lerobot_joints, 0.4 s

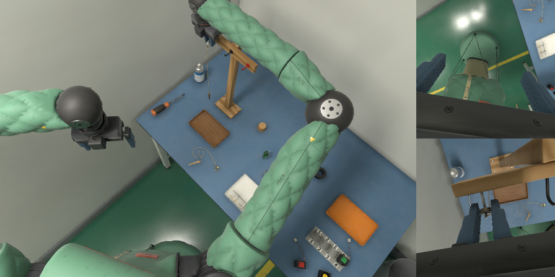R joints -58 140 67 85 104 -90 91, 886 -287 478, 10 -13 -99, -77 -64 0, 17. L joints 142 34 -98 125 -43 85 -95, 445 21 596, 0 0 -100, 0 -100 0, 110. Torso joints 706. Camera 136 -217 1338, 38 -4 -92, -7 -100 1
{"right_j1.pos": -58.4, "right_j2.pos": 140.5, "right_j3.pos": 67.0, "right_j4.pos": 85.3, "right_j5.pos": 104.0, "right_j6.pos": -90.4, "right_j7.pos": 90.9, "right_grip.pos": 15, "left_j1.pos": 142.3, "left_j2.pos": 34.4, "left_j3.pos": -98.4, "left_j4.pos": 124.6, "left_j5.pos": -42.8, "left_j6.pos": 85.4, "left_j7.pos": -95.1, "left_grip.pos": 100, "t1.pos": 706.1}

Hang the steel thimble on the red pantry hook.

{"right_j1.pos": -59.6, "right_j2.pos": 140.5, "right_j3.pos": 67.5, "right_j4.pos": 80.0, "right_j5.pos": 115.3, "right_j6.pos": -91.9, "right_j7.pos": 86.5, "right_grip.pos": 0, "left_j1.pos": 142.3, "left_j2.pos": 34.4, "left_j3.pos": -98.4, "left_j4.pos": 124.6, "left_j5.pos": -42.7, "left_j6.pos": 85.4, "left_j7.pos": -95.1, "left_grip.pos": 100, "t1.pos": 705.8}
